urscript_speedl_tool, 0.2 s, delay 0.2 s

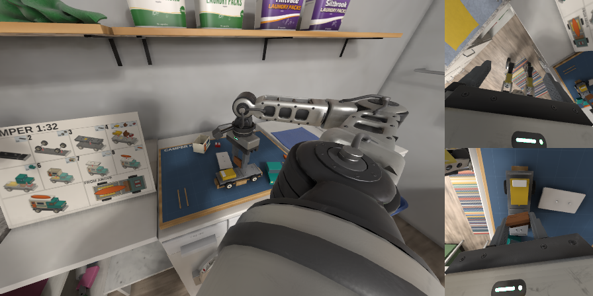R 63 355 407, 0 100 0, -55 0 83, 42. L -408 124 47, 0 100 0, 53 0 85, 110. Base. Head -58 36. Camera 469, 0 59 81, 100 0 0

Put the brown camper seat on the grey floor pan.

speedl(in_tool([-0.013, -0.001, 0.056, 0.01, -0.01, 0.09]), a=5) # right
rq_move(170) # right
speedl(in_tool([0.000, 0.000, 0.000, 0.00, 0.00, 0.00]), a=5) # left
rq_move(0) # left
set_base([0.000, 0.000, 0.00])
set_head([0.00, 0.00])
